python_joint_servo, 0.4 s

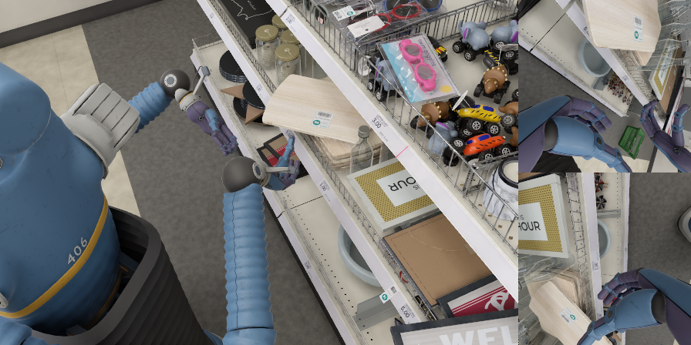R joints 72 -7 -88 111 -139 64 29, 369 494 172, 6 99 -10, 9 -11 -99, 64, tips 15 2 143, 23 81 142, 6 81 142, -10 82 137. L joints -37 -2 76 139 107 -87 86, 164 501 148, 70 -71 9, -39 -28 88, 64, tips 15 -2 143, 23 -81 142, 6 -81 142, -10 -82 137. Torso joints 236. Camera 708 -299 1106, -32 57 -76, 92 39 -10
right.servo_j([1.265, -0.126, -1.537, 1.943, -2.435, 1.118, 0.504])
right.gripper.move(0.064)
right.move_thumb(0.015, 0.002, 0.143)
right.move_index(0.023, 0.081, 0.142)
right.move_middle(0.006, 0.081, 0.142)
right.move_ring(-0.010, 0.082, 0.137)
left.servo_j([-0.642, -0.034, 1.328, 2.423, 1.859, -1.518, 1.508])
left.gripper.move(0.064)
left.move_thumb(0.015, -0.002, 0.143)
left.move_index(0.023, -0.081, 0.142)
left.move_middle(0.006, -0.081, 0.142)
left.move_ring(-0.010, -0.082, 0.137)
torso.move(0.236)

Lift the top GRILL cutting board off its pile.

right.servo_j([1.185, -0.153, -1.527, 1.882, -2.476, 1.001, 0.523])
right.move_thumb(0.015, 0.001, 0.143)
left.servo_j([-0.887, -0.028, 1.222, 2.428, 1.749, -1.083, 1.964])
left.move_thumb(0.015, -0.001, 0.143)
